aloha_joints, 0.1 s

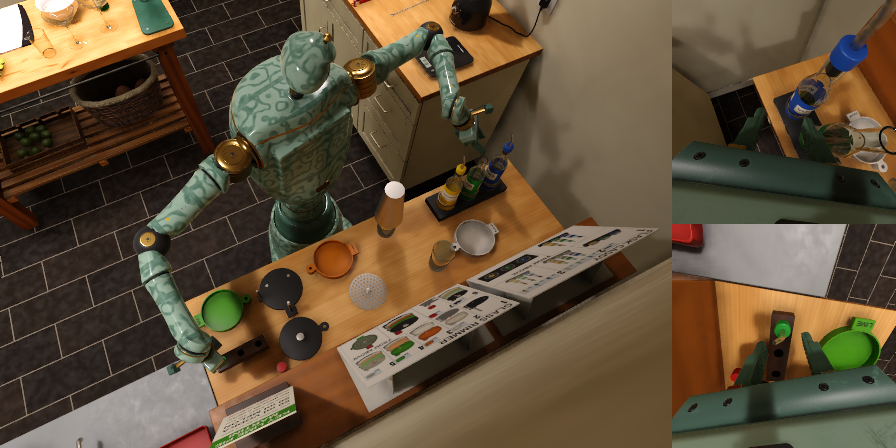R joints 79 83 -88 75 119 -92 -79, 387 -617 113, -1 0 -100, -99 -14 1, 48. L joints 107 94 -110 129 72 -92 -70, 407 505 201, 47 43 -77, 66 -75 -1, 51. Torso joints 375. Base. Camera 784 -475 1444, -34 28 -90, 65 76 0
[1.865, 1.649, -1.922, 2.249, 1.251, -1.608, -1.218, 0.46, 1.385, 1.456, -1.533, 1.315, 2.080, -1.599, -1.383, 0.44, 0.375, 0.000, 0.000, 0.000]

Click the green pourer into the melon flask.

[1.865, 1.648, -1.922, 2.249, 1.252, -1.609, -1.217, 0.46, 1.316, 1.421, -1.555, 1.294, 2.045, -1.481, -1.422, 0.44, 0.375, 0.000, 0.000, 0.000]
